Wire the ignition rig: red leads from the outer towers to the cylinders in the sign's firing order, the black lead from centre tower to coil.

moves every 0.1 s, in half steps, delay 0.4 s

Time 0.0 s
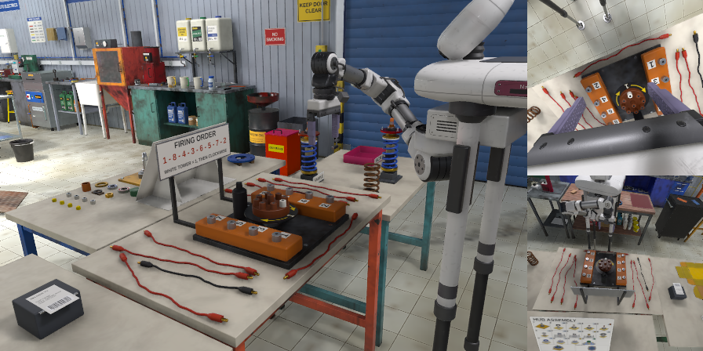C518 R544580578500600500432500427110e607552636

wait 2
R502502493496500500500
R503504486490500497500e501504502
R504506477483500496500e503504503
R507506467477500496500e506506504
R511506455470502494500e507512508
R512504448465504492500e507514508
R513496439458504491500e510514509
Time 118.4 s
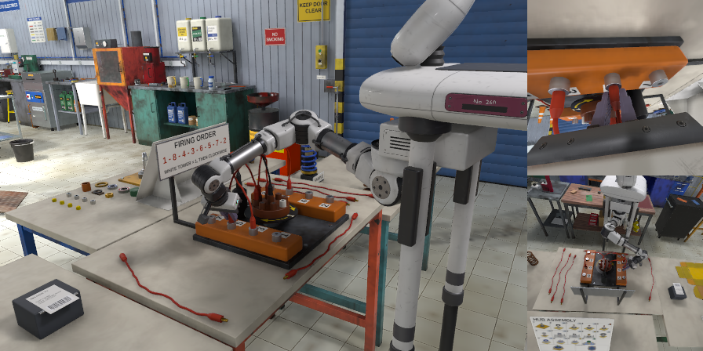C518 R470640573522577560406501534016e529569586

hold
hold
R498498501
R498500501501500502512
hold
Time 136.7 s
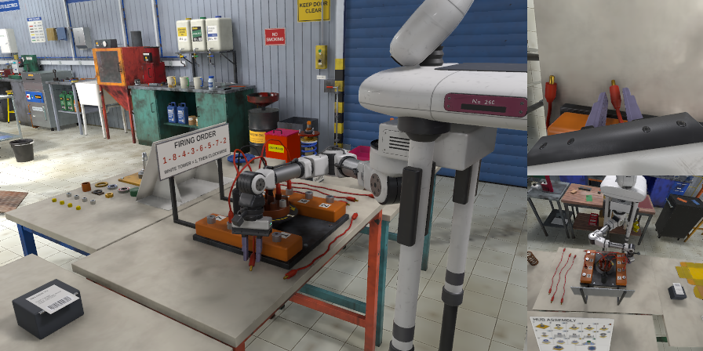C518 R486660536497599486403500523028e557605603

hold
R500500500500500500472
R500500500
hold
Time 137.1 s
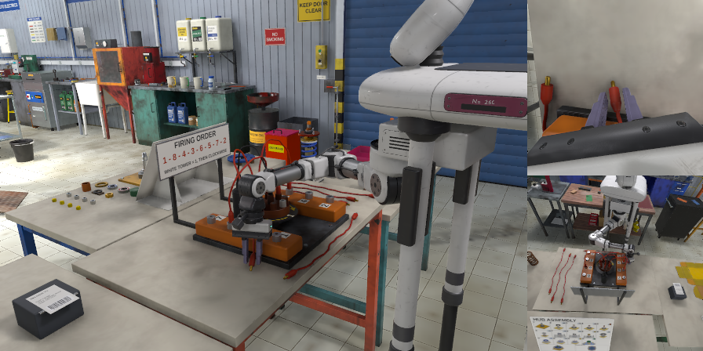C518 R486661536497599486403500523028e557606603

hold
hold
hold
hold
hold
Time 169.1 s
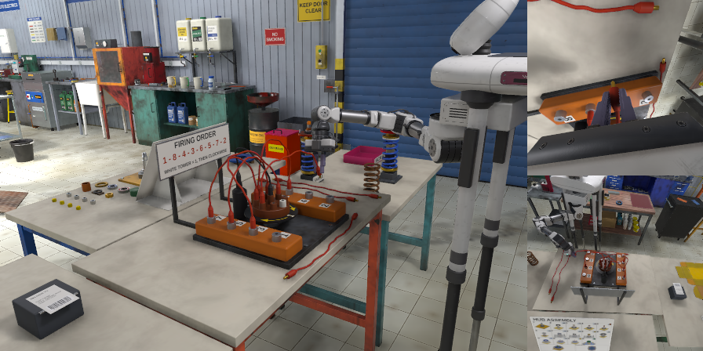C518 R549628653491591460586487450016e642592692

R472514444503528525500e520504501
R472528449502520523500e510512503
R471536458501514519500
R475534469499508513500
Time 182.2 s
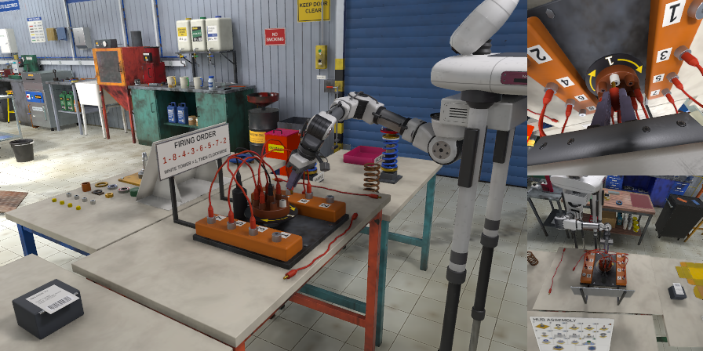C518 R514622590458587526443497418016e582566652

R490502508503500503500
R496502506
hold
hold
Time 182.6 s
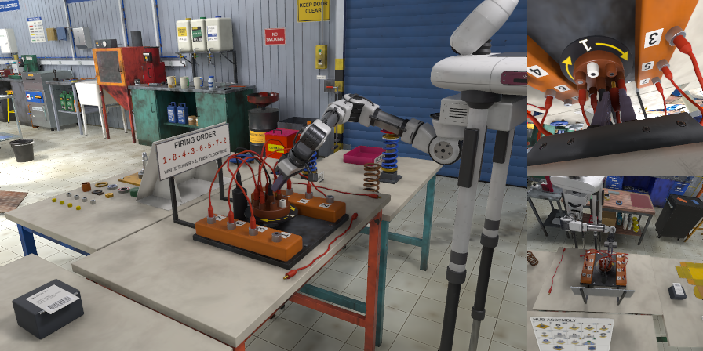C518 R504622590449580533443498418016e579566649

hold
hold
R500510500504500499500
R502522499505500496500
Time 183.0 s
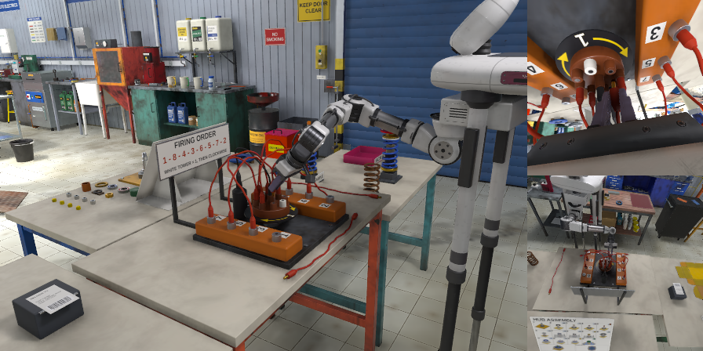C518 R504623591448579534443498418016e579567649

R501528497
R500524500
R500518500e497504499
R500514500
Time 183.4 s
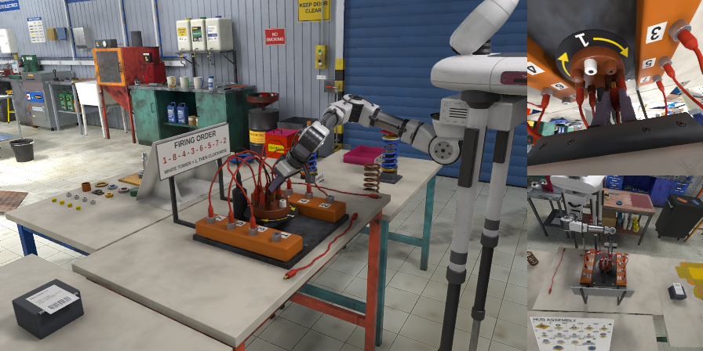C518 R504624591449579535443500418016e578567648

R500512500
R500512500
R500508500
hold
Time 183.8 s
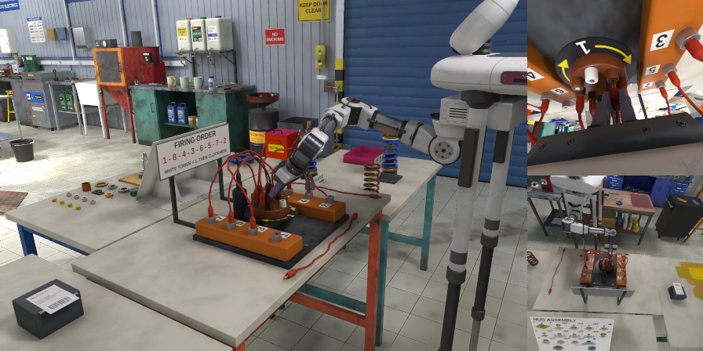C518 R504629591450579535443501418016e578569648

hold
hold
R500510500
R500520500
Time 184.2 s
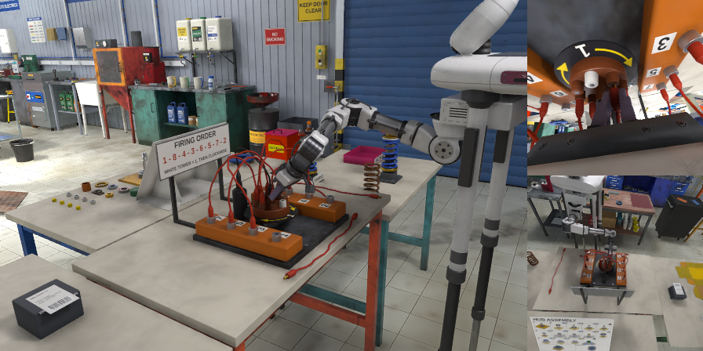C518 R504631591449579535443501418016e577570648

R500524500499500496500
R500524500
hold
R500518500500500500500
hold
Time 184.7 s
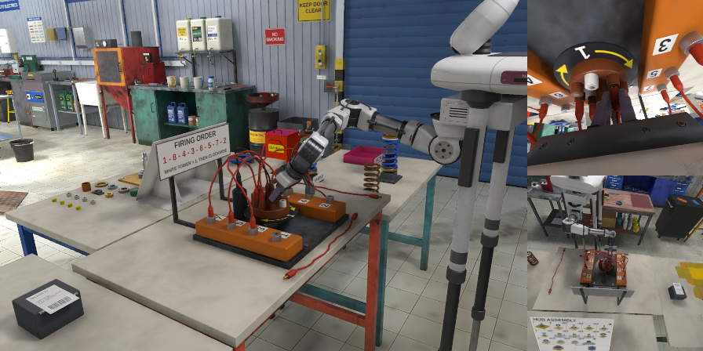C518 R504632591449578535443501418016e577571648

hold
R500516500
hold
hold
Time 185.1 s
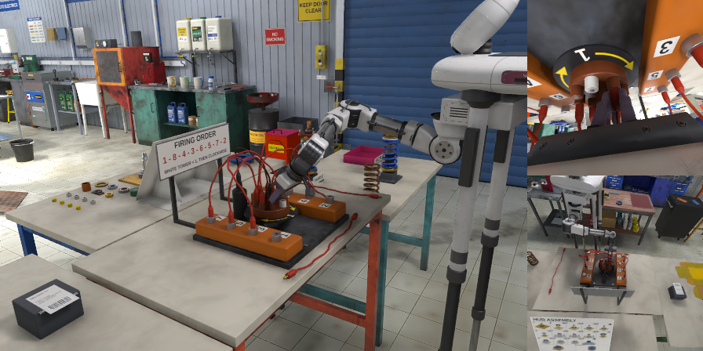C518 R504633591448578536443501418016e577572648

R500506500e503494501
R500498500
R500496500
hold
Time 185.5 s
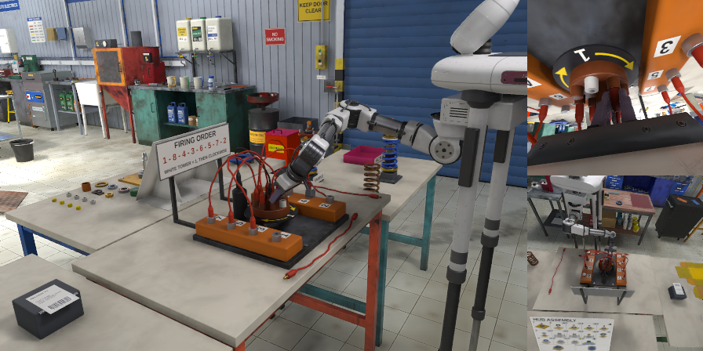C518 R504633591448578536443501418016e577572648

hold
hold
hold
R500498500
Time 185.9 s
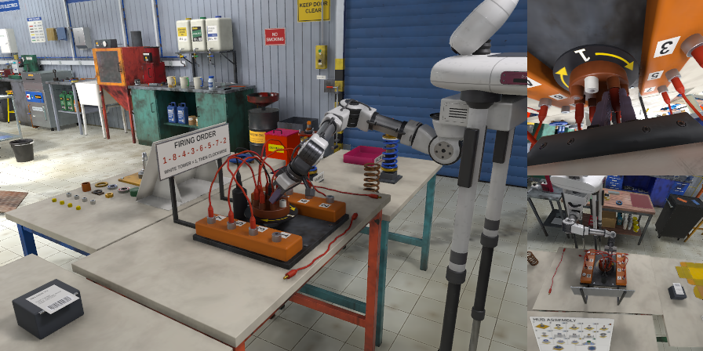C518 R504633591450579535443501418016e577571648

R500500500500500500512
hold
hold
hold
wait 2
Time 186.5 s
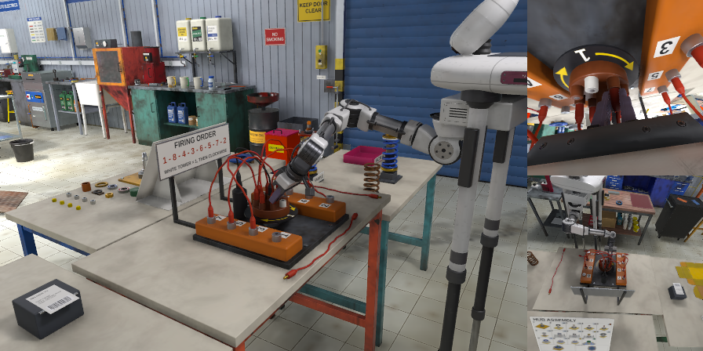C518 R504633591450579535443501418016e577571648

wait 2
R515488490
R531474481499498498500
R549464483500490489500
R563468497502482478500e523472521
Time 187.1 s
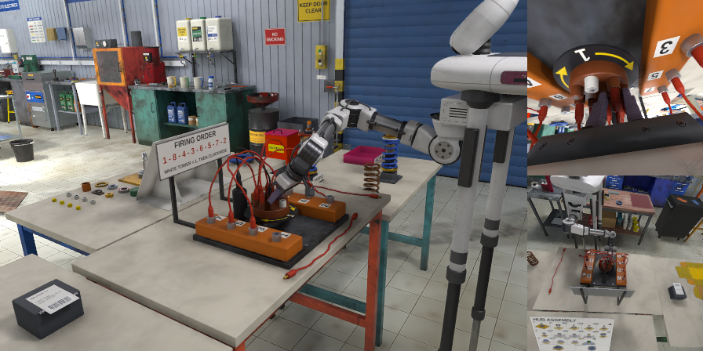C518 R504633591450579535443501418028e577571648

R567482519503476473500e535480540
R566496539500474472500e546492557
R564506550498474473500e554502567
R564508555496474474500e557506566
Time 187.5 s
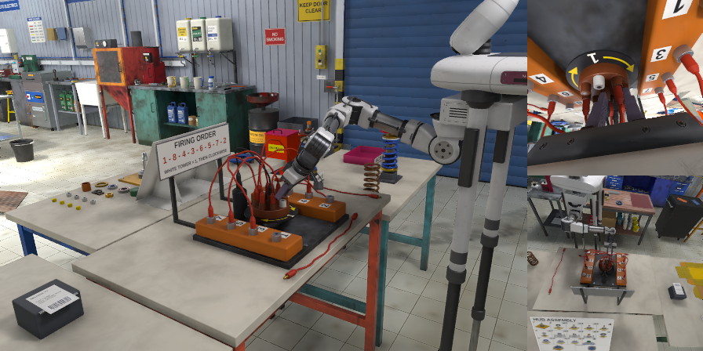C518 R511628588452581533448504415028e578568649

R566506554498474473500e558508561
R565502552498476473500e557506553
R564504550498476473500
R562506551497474471500
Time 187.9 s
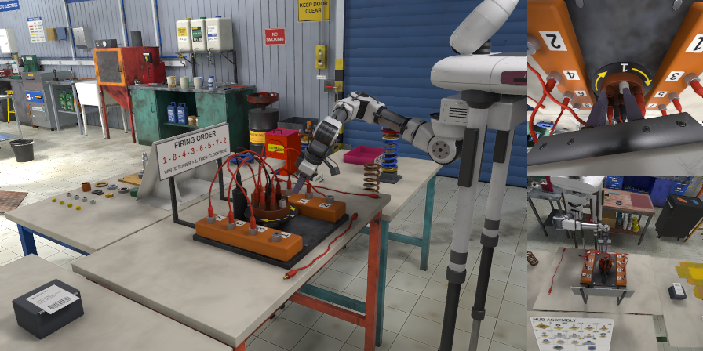C518 R527627597465591524468512406028e591566663

R559510552498474473500
R558516555498474473500e554516539
R555518558498474473500e552516534
R552518562498474473500e551518532
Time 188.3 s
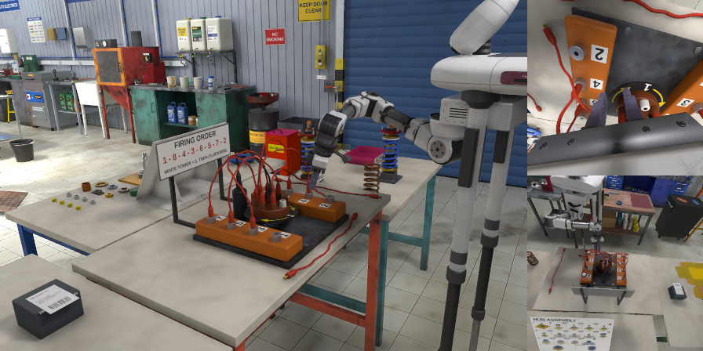C518 R541627608480597517490515402028e603569674

R549516567498474473500e549518528
R548514569498474473500e551514526
R546516568498474473500
R542522565499476475500
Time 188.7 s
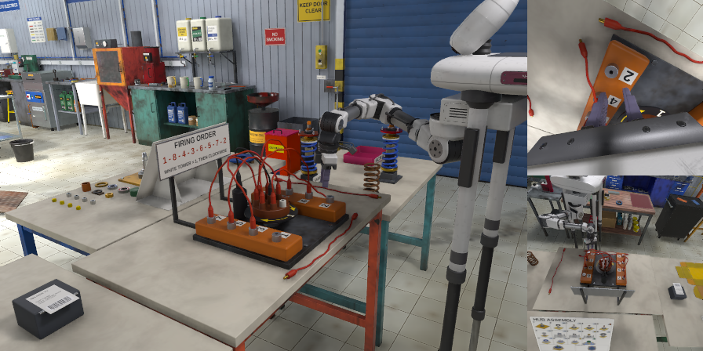C518 R553631621496599512512513402028e614573682

R535534551498478477500e529494508
R526544533495482482500e515486501
R514542518498488488500e505500502
R505532509498494494500e499512503
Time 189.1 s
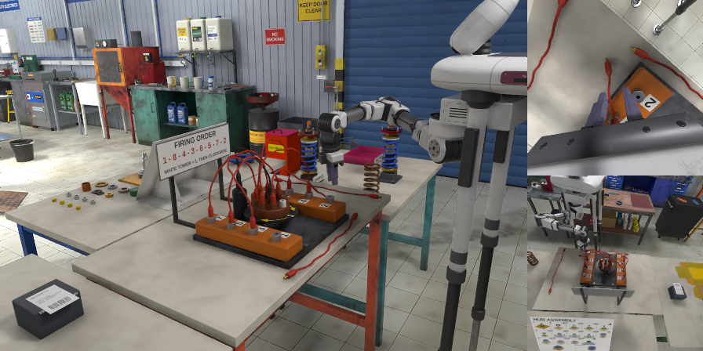C518 R562635635513598512532507406028e624577687

R501520504499496496500
R503510501
R500504500
R500502500
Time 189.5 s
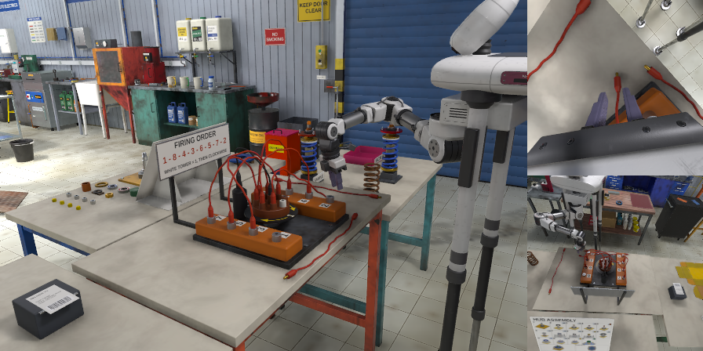C518 R566643640521597511542501409028e626576687

hold
hold
hold
R502510499501504497500
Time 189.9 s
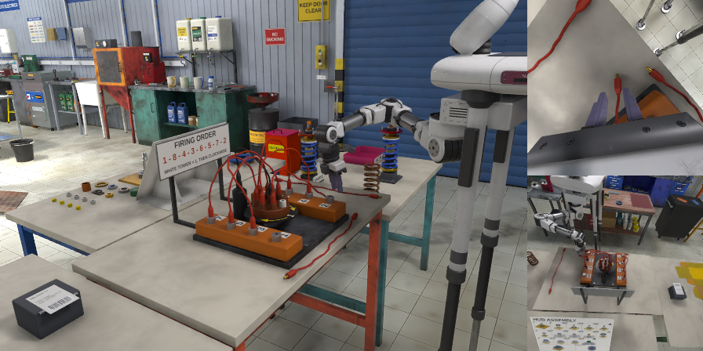C518 R566644640522597510542500409028e626577687

R504524499502510493500
R506542498504514488500
R506552498504518488500
R506548498505514490500
R506538498504508494500
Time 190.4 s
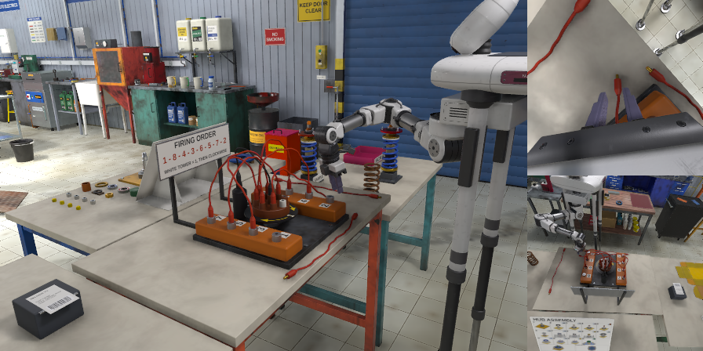C518 R567647640525596510539500408028e625578687

R504530500501504497500e496508500
R503526501
R503520501
R503516501
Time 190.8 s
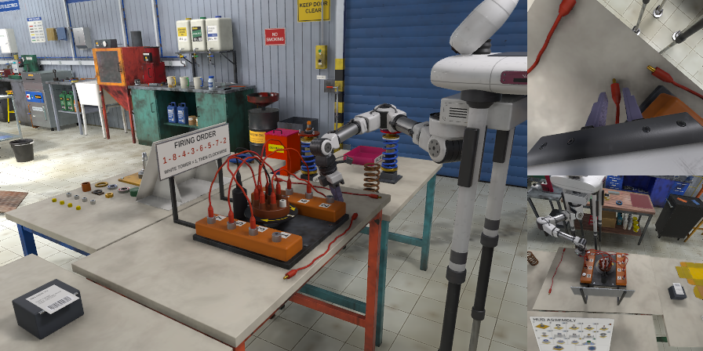C518 R568656639533594511530500405028e620583686

R503512501
hold
R500502500
R500502500500500500472
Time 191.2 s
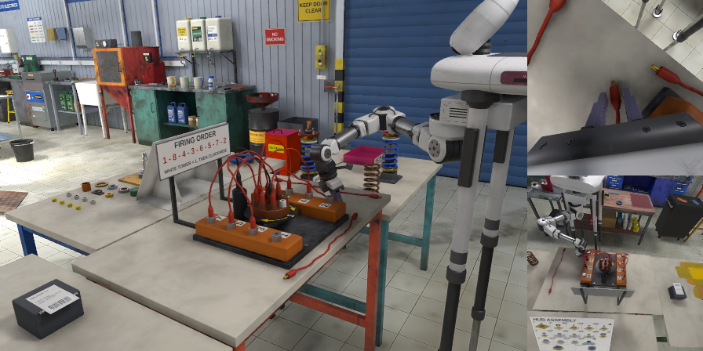C518 R569661640533594510530500404028e620585687

hold
hold
hold
hold
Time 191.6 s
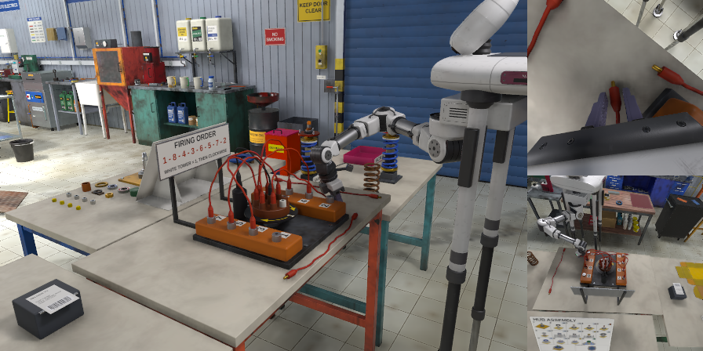C518 R569662640533594510530500404028e620586687

hold
hold
hold
R500476500
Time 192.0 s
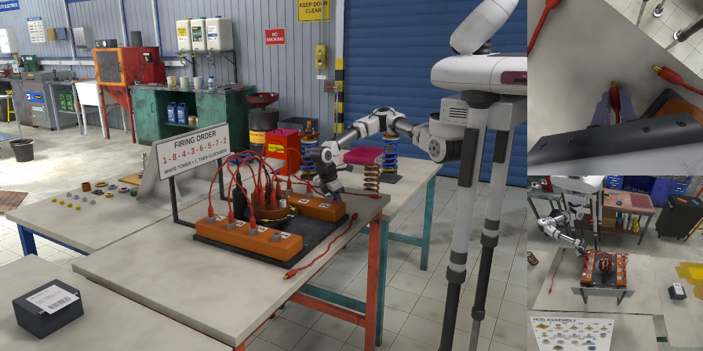C518 R569662640533594510530500404016e620586687

R499448498497498503500
R495418498492494512500e535462508
R488398496486490518500e543458507
R476390494483486522500e543464507
R467390493480484525500e536478505
R458392497480484527500e533486507
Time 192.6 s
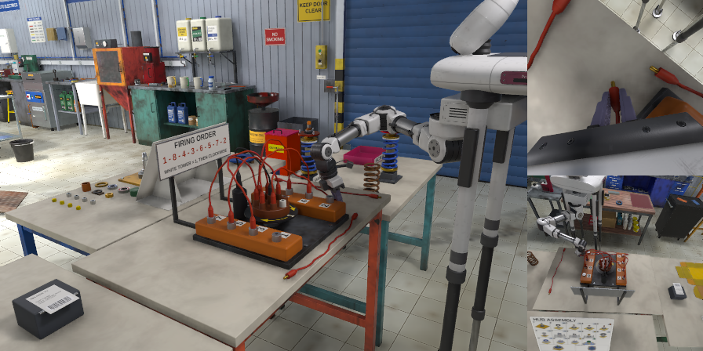C518 R569655639531595509531499405016e624581687

R451394502481484529500e523490504
R440402510481482529500e511496502
R426412520480482531500e498506501
R410434528482484531500e483518500
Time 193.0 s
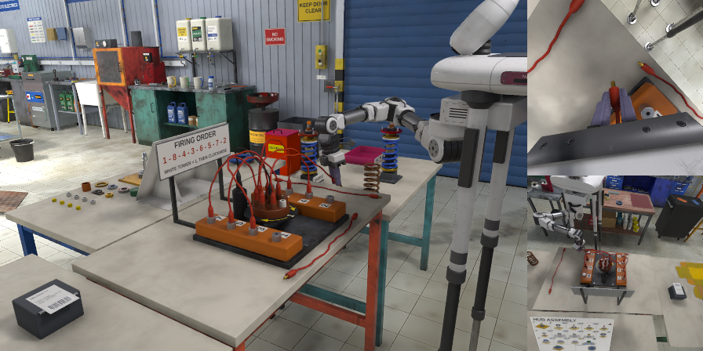C518 R563632638514599498541493409016e632575689

R400456536483486528500e469524497
R394480541485486527500e462532495
R391500546485486527500e455544494
R394520547487486527500e457552493
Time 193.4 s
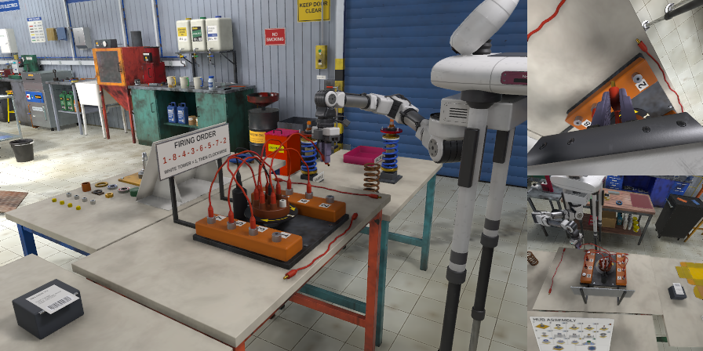C518 R549612641493599485554491416016e631576689

R398538546487488527500e460556492
R404556539487488527500e464564490
R414568533488488524500
R430570518489490521500
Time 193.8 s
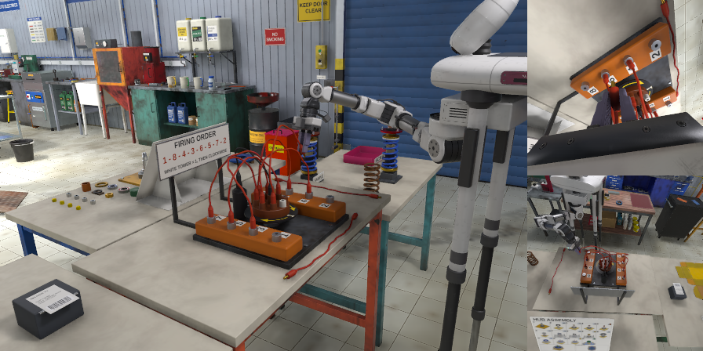C518 R527608650478593472564492424016e622584687

R448564505493492520500
R466550496495496515500
R479534491497498510500
R489520494
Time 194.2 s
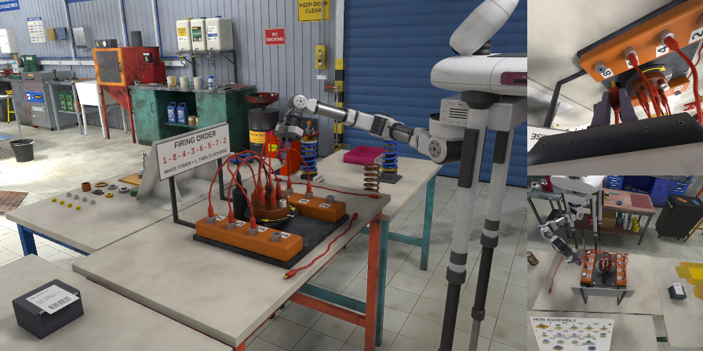C518 R508620658465585460572497431016e615598685

R494510496499500503500e500500500
Re503498501
R500502500
hold
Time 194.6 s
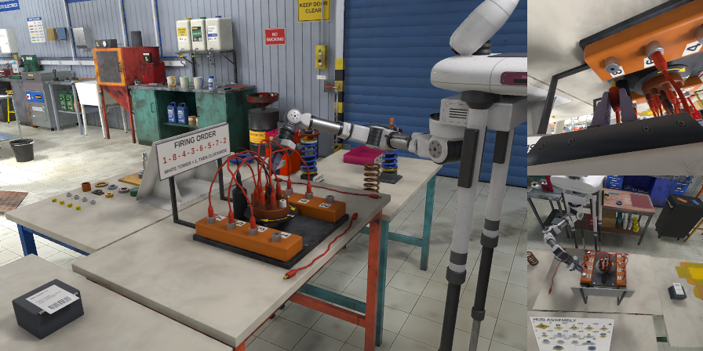C518 R501629657458580456574502433016e613605683

hold
hold
R502514495
R502526493
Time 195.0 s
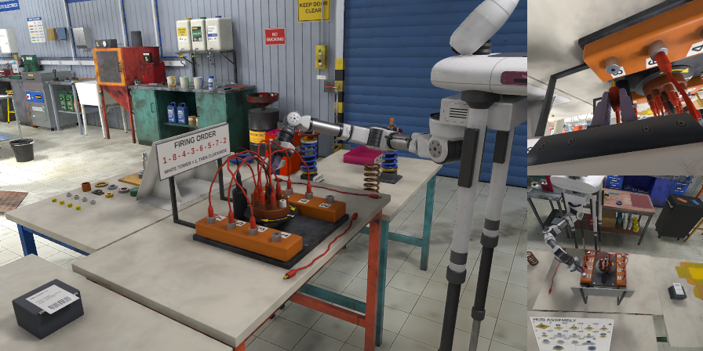C518 R501630657458579456574502433016e614605684

R500530496
R502526499
R502520499
R500514500
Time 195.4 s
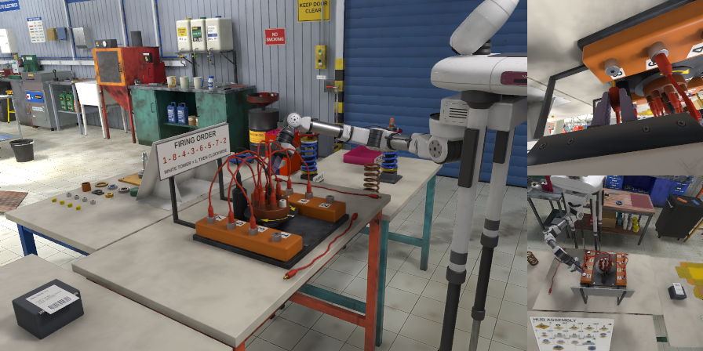C518 R501633656458579456574502433016e614607684

R498512501502498499500
R500512500
R500508500
hold
